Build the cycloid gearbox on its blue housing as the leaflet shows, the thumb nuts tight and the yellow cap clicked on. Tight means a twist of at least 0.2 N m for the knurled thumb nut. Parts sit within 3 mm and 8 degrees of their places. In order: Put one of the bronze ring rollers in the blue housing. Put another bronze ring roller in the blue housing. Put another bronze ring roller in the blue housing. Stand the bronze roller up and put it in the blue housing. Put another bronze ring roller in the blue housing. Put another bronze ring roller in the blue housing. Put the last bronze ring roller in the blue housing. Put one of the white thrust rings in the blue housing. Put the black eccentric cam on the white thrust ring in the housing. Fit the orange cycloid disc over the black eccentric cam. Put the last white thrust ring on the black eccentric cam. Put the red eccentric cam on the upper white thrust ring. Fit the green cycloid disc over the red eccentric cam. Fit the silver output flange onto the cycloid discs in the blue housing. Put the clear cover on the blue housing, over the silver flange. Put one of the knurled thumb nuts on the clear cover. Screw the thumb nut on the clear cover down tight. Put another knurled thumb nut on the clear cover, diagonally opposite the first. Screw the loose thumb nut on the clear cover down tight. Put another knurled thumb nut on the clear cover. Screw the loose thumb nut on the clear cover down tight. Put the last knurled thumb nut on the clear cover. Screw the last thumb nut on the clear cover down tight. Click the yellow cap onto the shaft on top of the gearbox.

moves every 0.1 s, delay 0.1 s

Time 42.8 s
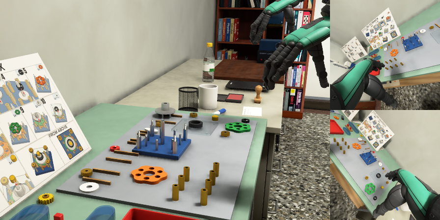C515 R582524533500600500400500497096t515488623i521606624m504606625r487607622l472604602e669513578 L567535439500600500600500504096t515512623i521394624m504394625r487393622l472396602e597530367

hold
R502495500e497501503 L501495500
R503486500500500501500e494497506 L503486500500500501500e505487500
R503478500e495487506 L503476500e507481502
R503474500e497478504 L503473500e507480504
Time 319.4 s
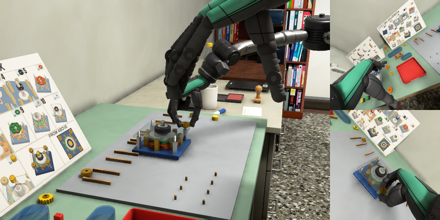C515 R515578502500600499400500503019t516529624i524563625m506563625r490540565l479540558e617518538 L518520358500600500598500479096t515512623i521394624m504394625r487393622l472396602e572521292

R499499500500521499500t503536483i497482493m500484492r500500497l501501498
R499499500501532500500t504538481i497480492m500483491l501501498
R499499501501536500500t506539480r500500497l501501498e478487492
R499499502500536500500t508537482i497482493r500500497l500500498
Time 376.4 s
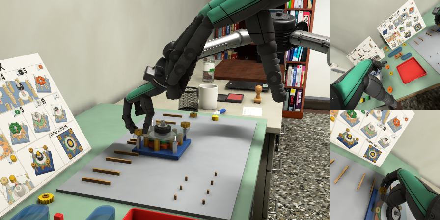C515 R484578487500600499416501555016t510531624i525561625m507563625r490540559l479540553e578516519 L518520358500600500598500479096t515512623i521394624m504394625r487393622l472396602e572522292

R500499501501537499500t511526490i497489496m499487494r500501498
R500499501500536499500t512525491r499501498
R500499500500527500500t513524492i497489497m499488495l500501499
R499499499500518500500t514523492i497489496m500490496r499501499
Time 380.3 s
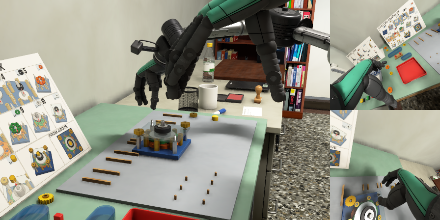C515 R489567510500600499441501581038t515520625i524574625m506573625r490540566l479540559e583514523 L518520359500600500598500479096t515512623i521394624m504394625r487393622l472396602e572522292

R512522551500494500500
R511522550500495500500e523509515
R510521545500495500500e518507511
R509519537501496500500
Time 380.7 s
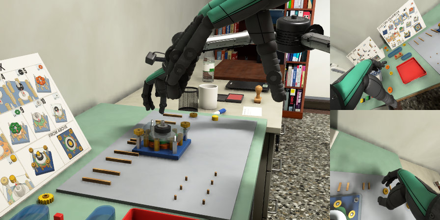C515 R495577531501600499435502576038t515520625i524574625m506573625r490540566l479540559e594519531 L518520359500600500598500479096t515512623i521394624m504394625r487393622l472396602e572522292

R506517524501497501500
R503516512
R501510505500500500500
hold
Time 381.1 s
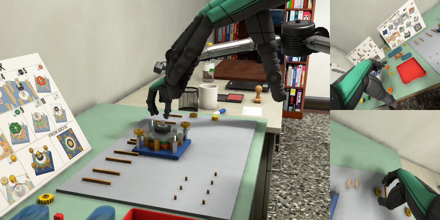C515 R497584543500600500431501572038t515520625i524574625m506573625r490540566l479540559e599522533 L518520359500600500598500479096t515512623i521394624m504394625r487393622l472396602e572522292

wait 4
R500500500
hold
hold
R500507499
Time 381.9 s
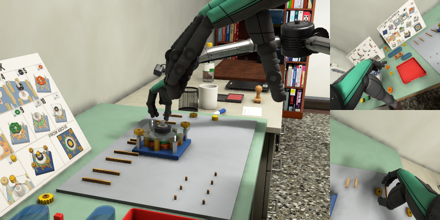C515 R497586543501600499431501573038t515520625i524574625m506573625r490540566l479540559e598522533 L518520358500600500598500479096t515512623i521394624m504394625r487393622l472396602e572522292

R500513498500500501500
R500515498
R501512499
R501506500
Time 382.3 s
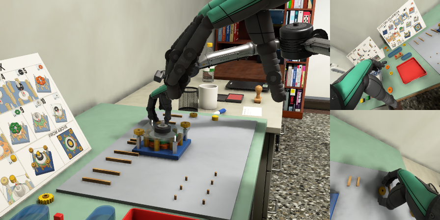C515 R497591542500600499431501573038t515520625i524574625m506573625r490540566l479540559e598524533 L518520358500600500598500479096t515512623i521394624m504394625r487393622l472396602e572522292

hold
R500500500
Rt500506500i500495500m500495500
hold
Rt500506500i500495500m500495500
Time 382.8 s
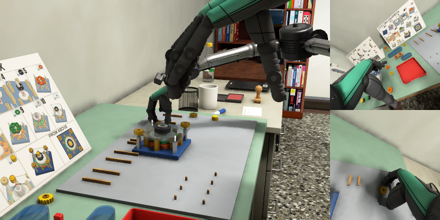C515 R497592542500600499431500573037t515521625i524573625m506573625r490540566l479540559e598524533 L518520358500600500598500479096t515512623i521394624m504394625r487393622l472396602e572522292

Rt500505500i500494500m500495500
Rt500505500i500495500m500495500
Rt500505500i500494500m500495500
Rt500506500i500494500m500495500
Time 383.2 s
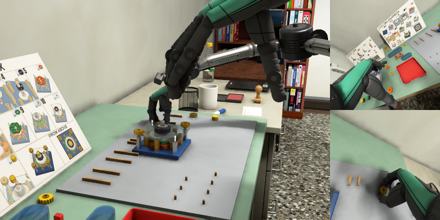C515 R497592542500600499431501573024t515527625i524565626m506566625r490540566l479540559e598524533 L518520358500600500598500479096t515512623i521394624m504394625r487393622l472396602e572522292

Rt500501500i500496500m500499500
Rt501508498i499497499m500497499
Rt501515495i498495497m500494497r500500497l500500497
Rt502520493i498492497m500492496
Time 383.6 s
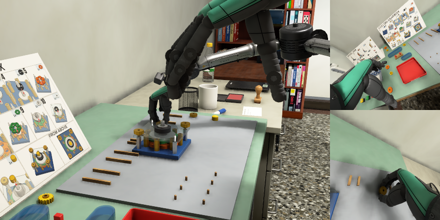C515 R497591542500600499431501573021t515527625i524563626m506564626r490540566l479540559e598524533 L518520358500600500598500479096t515512623i521394624m504394625r487393622l472396602e572522292

Rt502518494r500500497
Rt502518495i499490498m500491497r500500497l501500498
R500494499500499500500t501517495i498490497r500500497l501501498
R500484497500498500500l501501498
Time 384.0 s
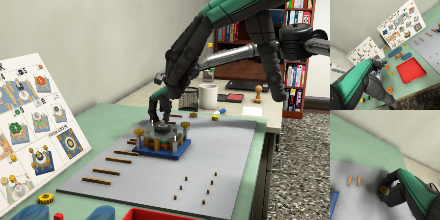C515 R497592542500600499431501573018t515530624i524563626m506563625r490540562l479540556e598524533 L518520358500600500598500479096t515512623i521394624m504394625r487393622l472396602e572522292

R498476488500494500500r500500497l500500498
R496473474499489500500
R494473463499485500500r500501497l500500498
R493473459500482500500
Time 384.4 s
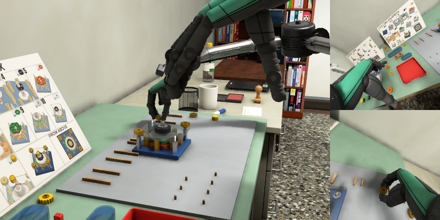C515 R496583537500600499425501566018t514530624i524563626m506563626r490540559l479540554e599522533 L518520359500600500598500479096t515512623i521394624m504394625r487393622l472396602e572522292

R493474458500481500500
R493475459499482500500t502517495r499501499l500501499e495489496
R494481463499484500500
R495490471499487500500
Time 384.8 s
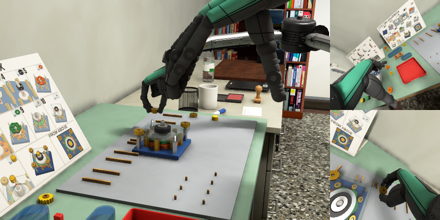C515 R493573519500600499410501544018t514530624i524563625m506563626r490541557l479541552e598519532 L518520358500600500598500479096t515512623i521394624m504394625r487393622l472396602e572522292

R497502481499491500500m499491496r500501499l500501499
R499510492
R500511498
hold
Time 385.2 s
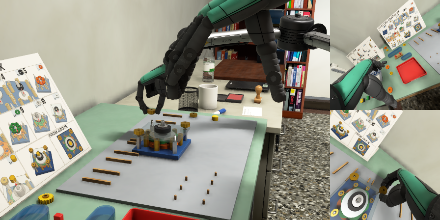C515 R491572511500600498405501532018t515530624i524563625m505563625r490542556l478542551e596518531 L518520358500600500598500479096t515512623i521394624m504394625r487393622l472396602e572522292

R501501500
hold
hold
hold
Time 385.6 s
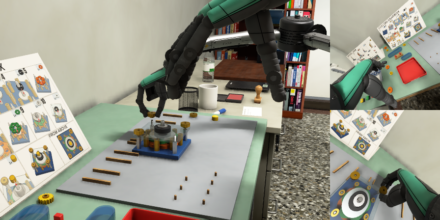C515 R492574510500600498405501532018t515530624i524563625m505563625r490542556l478542551e596519531 L518520358500600500598500479096t515512623i521394624m504394625r487393622l472396602e572522292

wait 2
R500500500
R500502500
R500504500500500501500
R500505500
R500506500
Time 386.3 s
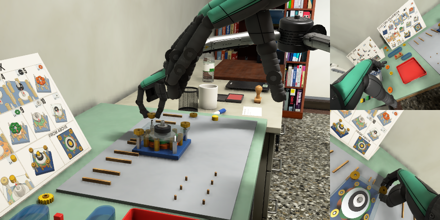C515 R491575511500600498405501532018t515530624i524563625m505563625r490542556l478542551e596519531 L518520358500600500598500479096t515512623i521394624m504394625r487393622l472396602e572522292

R500505500
R500505500
R500499501
hold
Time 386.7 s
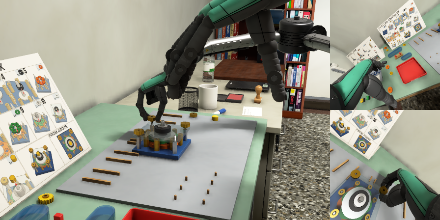C515 R492577510500600498405500532018t515529624i524562625m505562625r490542556l478542551e596520531 L518520358500600500598500479096t515512623i521394624m504394625r487393622l472396602e572522292

hold
hold
hold
hold
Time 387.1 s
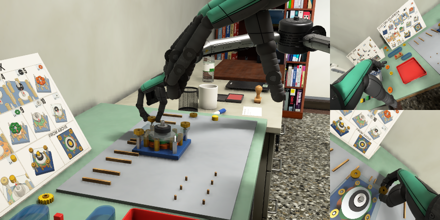C515 R491576511499600498405500532018t515529625i524562625m505562625r490542556l478542551e596520531 L518520358500600500598500479096t515512623i521394624m504394625r487393622l472396602e572522292

hold
R501502500501499499500
R501503499
R500503499
